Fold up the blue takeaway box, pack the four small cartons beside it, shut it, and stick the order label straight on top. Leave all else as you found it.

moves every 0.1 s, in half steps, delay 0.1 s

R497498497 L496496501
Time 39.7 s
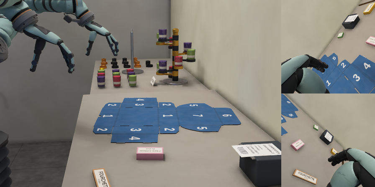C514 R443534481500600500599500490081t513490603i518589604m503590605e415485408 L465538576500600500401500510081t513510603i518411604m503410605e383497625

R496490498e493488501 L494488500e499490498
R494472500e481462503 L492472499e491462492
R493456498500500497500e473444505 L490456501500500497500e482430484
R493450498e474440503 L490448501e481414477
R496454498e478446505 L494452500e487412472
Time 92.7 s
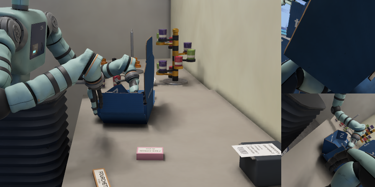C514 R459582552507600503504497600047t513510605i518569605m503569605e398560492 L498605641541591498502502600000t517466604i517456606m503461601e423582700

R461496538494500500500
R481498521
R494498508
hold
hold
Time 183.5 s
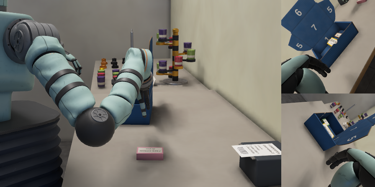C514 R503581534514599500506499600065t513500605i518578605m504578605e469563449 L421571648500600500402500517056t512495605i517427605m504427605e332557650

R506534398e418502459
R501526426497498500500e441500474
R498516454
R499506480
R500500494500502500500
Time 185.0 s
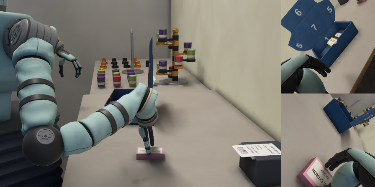C514 R504602510514599500506499600046t513513605i518569606m504572605e444571443 L421571648500600500402500517056t512495605i517427605m504427605e332557650

hold
R499500498
Rt500500499
hold
Rt500502500i500499500m500497500
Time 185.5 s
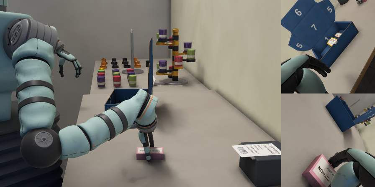C514 R504605510514599499506500600060t512503605i518575606m504575605e442572444 L421571648500600500402500517056t512495605i517427605m504427605e332557650

Rt500506500i500496500m500495500
hold
Rt500505500i500496500m500495500
Rt500505500i500496500m500495500
Rt500505500i500496500m500495500
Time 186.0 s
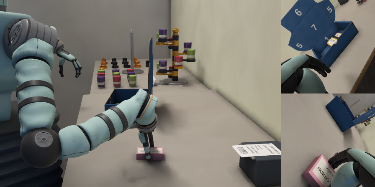C514 R504605510514599499506500600049t513509604i518571606m504570606e442572444 L421571648500600500402500517056t512495605i517427605m504427605e332557650

Rt500500501i500496500m500500499
Ri500501500m500499500
Rt500505500i500498500m500498500
Rt500509499i500497500m500497500
hold
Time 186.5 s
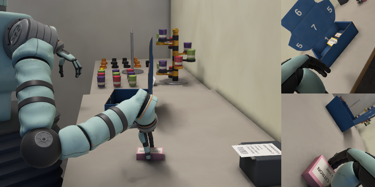C514 R504605510514599499506500600048t513509605i518569606m504569606e442572444 L421571648500600500402500517056t512495605i517427605m504427605e332557650

Rt500507499m500497499
Ri500496499m500496499
hold
hold
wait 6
R499492498
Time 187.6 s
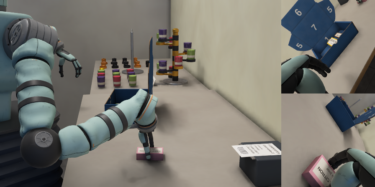C514 R504605510514599499506500600045t513510604i518568605m504568605e442572444 L421571648500600500402500517056t512495605i517427605m504427605e332557650

R499482498
R498462501500502500500
R501442504
R510436528500502500500e550480497
R518442556500504500500e569490517
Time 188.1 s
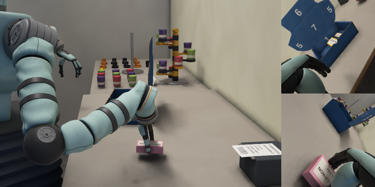C514 R504598511514599499507500600045t513510604i518568605m504568605e446569441 L421571648500600500402500517056t512495605i517427605m504427605e332557650

R521458587500508500500e585500539
R517472611500510500500e590510560
R498478619502512499500e580516574
R475476620502512499500e567518580
R452476614502510499500e555520584
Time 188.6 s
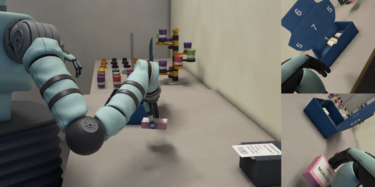C514 R508588535513599497515501599045t513510604i518568605m504568605e468569453 L421572648500600500402500517056t512495605i517427605m504427605e332557650

R432476606502510499500e545522591
R420476601503512500500e535524598
R416476596503512500500e527522607
R414478593501510502500e518520618
R412476592501510502500e507516627
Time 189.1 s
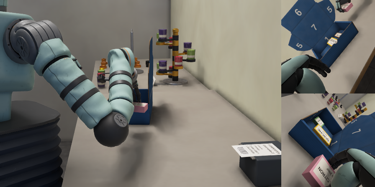C514 R490583564514599496526500597045t513510604i518568605m504568605e480574479 L421571648500600500401500517056t512495605i517427605m504427605e332556650

R418476595501512502500e497512636
R427476600501512502500e485504638
R442476606501510502500e478494633
R458478606503510500500
R476482583503508500500
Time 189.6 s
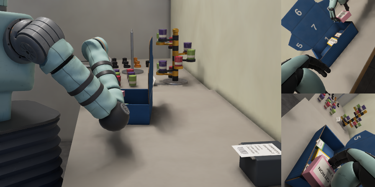C514 R470577592513599494536501593045t513510604i518568605m504568605e478576516 L421571648500600500402500517056t512495605i517427605m504427605e332556650

R489486556
R498492525501502502500
R501496504
hold
hold
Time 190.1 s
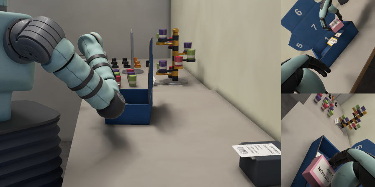C514 R466575606513599494540501592045t513510604i518568605m504568605e474573530 L421572648500600500402500517056t512495605i517427605m504427605e332556650

hold
hold
hold
R502496496
hold
hold
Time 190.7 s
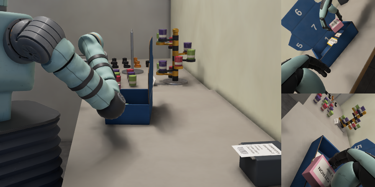C514 R467575606513599494540500592045t513510604i518568605m504568605e475573530 L421572648500600500402500517056t512495605i517427605m504427605e332557650

hold
B500502497
B501508490
B503516479
B505525468
B507533458
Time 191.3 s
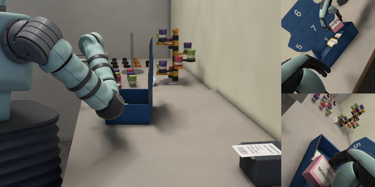C514 R468575605512599494543500590045t513510604i518568605m504568605e473573530 L423571649500600500402500520056t512495605i517427605m504427605e334557654

B509540449
B510546441
B511551434
B513554429
B514557425
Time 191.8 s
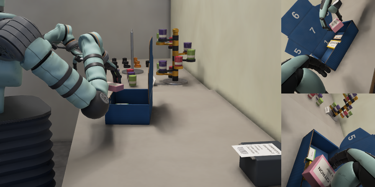C514 R470575607511599492560500580045t513510604i518568605m504568605e460573532 L435571659500600500408500540056t512495605i517427605m504427605e349557682

B514559422
B514560422
B514559424
B513557427
B512553430
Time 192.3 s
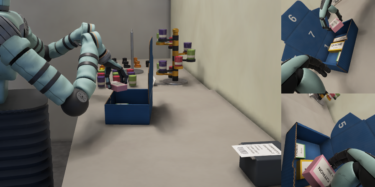C514 R475575609508599489581500559045t513510604i518568605m504568605e443573539 L456572669500600499424500565056t512495605i517427605m504427605e381557715

B511549436
B510543444
B508537453
B506529462
B504521472
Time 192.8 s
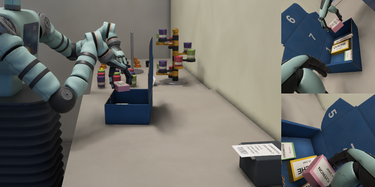C514 R478575609505599487591500540045t513510604i518568605m504568605e432573548 L473572671500600499439500580056t512495605i517427605m504427605e412556734

B502513483
hold
hold
hold
hold
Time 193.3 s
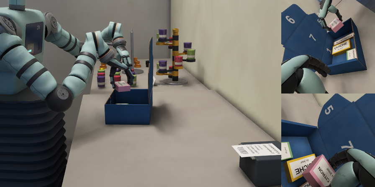C514 R479575608504599487594500534045t513510604i518568605m504568605e429573550 L479571671500600500445500584056t512495605i517427605m504427605e420556737

hold
hold
hold
hold
R499496498
